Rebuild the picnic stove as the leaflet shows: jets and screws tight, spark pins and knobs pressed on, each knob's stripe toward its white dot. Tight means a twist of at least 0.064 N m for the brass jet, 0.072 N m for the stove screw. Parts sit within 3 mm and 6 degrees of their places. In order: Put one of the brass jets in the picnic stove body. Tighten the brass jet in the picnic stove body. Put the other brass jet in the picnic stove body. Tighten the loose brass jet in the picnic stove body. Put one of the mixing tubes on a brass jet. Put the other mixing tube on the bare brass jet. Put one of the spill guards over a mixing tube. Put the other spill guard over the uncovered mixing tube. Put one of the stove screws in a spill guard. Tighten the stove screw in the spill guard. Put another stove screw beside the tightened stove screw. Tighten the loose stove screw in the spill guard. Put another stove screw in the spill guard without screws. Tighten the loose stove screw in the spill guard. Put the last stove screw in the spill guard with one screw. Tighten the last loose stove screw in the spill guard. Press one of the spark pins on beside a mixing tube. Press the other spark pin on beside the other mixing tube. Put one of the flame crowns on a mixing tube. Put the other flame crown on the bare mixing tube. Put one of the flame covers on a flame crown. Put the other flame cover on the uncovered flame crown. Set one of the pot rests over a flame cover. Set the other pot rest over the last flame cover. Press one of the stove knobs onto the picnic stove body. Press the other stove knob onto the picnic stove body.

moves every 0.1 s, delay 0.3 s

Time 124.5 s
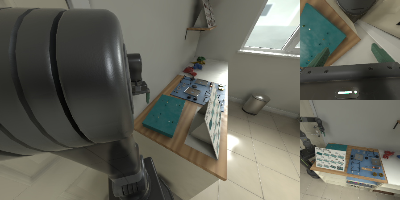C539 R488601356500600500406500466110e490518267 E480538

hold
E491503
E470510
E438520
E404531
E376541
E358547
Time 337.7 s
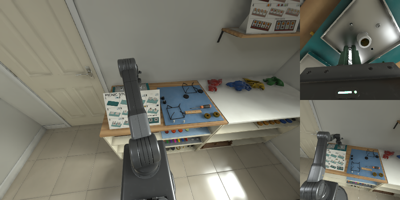C547 R469682459500600500590500456007e474577378 E494546

R500499499500560500500
R500499499500560500500
R501499499500560500500
R501499499500560500500
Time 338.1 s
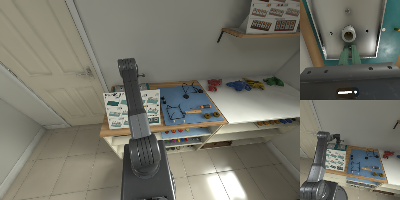C547 R469682459500600500512500401007e474577378 E494546

R501499499500560500500
R501499499500560500500
R501499499500560500500
R501499499500560500500
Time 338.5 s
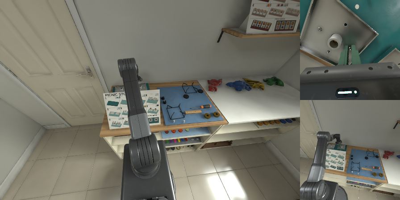C547 R469682459500600500430500428007e474577378 E494546

R501499499500561500500
R501499499500561500500
R501499499500560500500
R501499499500560500500
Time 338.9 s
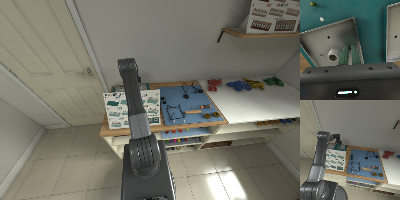C547 R469682459500600500400500509007e474577378 E494546

R501499499500560500500
R501499499500560500500
R501499499500560500500
R501499499500560500500
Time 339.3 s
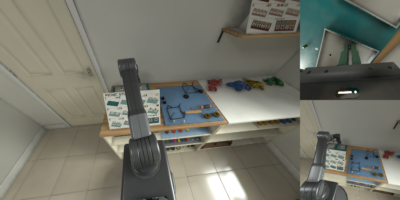C547 R469682459500600500435500576007e474577378 E494546

R501499499500560499500
R501499499500560499500
R501499499500556500500
R501499499501536500500
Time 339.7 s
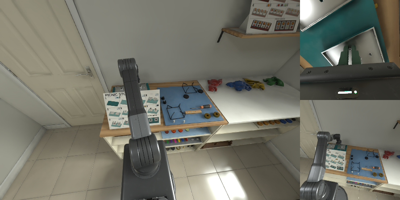C547 R469682459500600500529500596007e475577378 E494546

hold
R501499499500502500500
hold
hold
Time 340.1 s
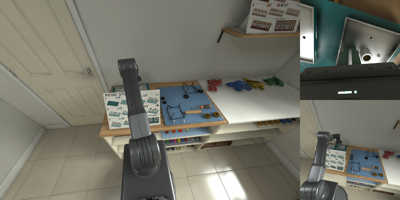C547 R469682459500600500585500553007e474577378 E494546

R501499499500500500515
R501499499500500500510
hold
hold
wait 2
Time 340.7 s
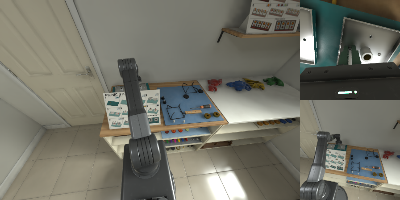C547 R469682459500600500587500549007e475577378 E494546

R500499499500496500500
R500499499500475500500
R500499499500453500500
R500499499500442500500
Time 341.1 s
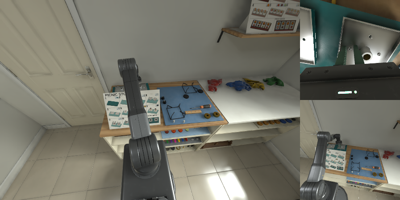C547 R469682459500600500587500549017e474577378 E494546

R500499499500440500500
R500500499500440500500
R500500499500440500500
R501499499500440500500
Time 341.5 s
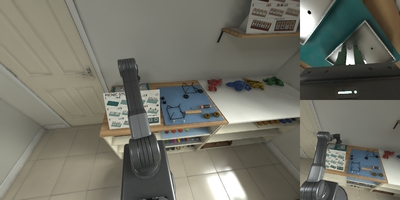C547 R469682459500600500537500593017e474577378 E494546

R501499499500440500500
R501499499500440500500
R500499499500440500500
R500499499500440500500
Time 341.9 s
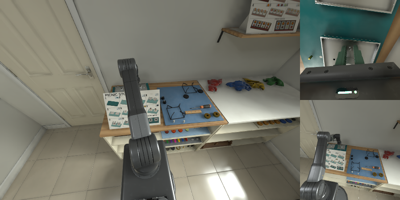C547 R469682459500600500451500587017e474578378 E494546

R500499499500440500500
R501499499500440500500
R501499499500441500500
R500499499500441500500
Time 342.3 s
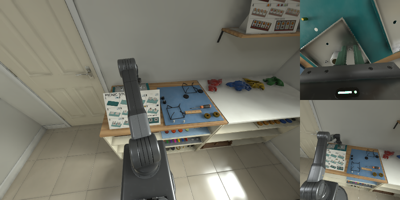C547 R469682459500600500401500517017e474577378 E494546

R500499499500440500500
R500499499500440500500
R501499499500440500500
R501499499500440500500
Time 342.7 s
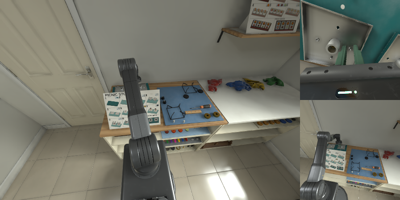C547 R469682459500600500424500435017e474577378 E494546

R500499499500440500500
R500499499500440500500
R500499499500440500500
R501499499500440500500
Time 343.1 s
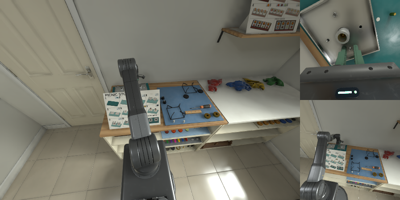C547 R469682459500600500502500400017e474577378 E494546

R500499499501440500500
R500499500501440500500
R500499499500444500482
R501500499500465500500
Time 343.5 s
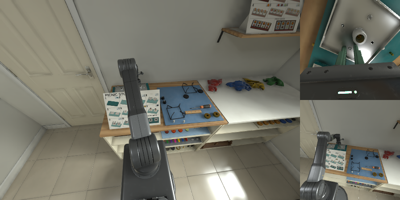C547 R469682459500600499579499439017e474578378 E494546

R501499499500487500500
hold
hold
hold
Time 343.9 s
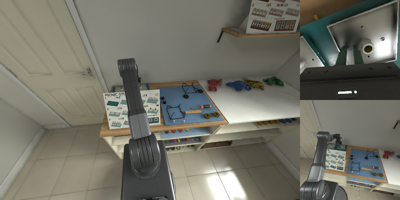C547 R469682459500600500600500498008e474577378 E494546

R501499499500504500500
R501499499500524500500
R501499499500547500500
R501499499500558500500
R501499499500560500500
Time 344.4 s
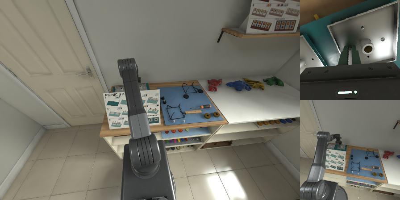C547 R469682459500600500600500497008e474577378 E494546

R501499499500560500500
R501499499500560500500
R501499499500560500500
R501499499500560499500
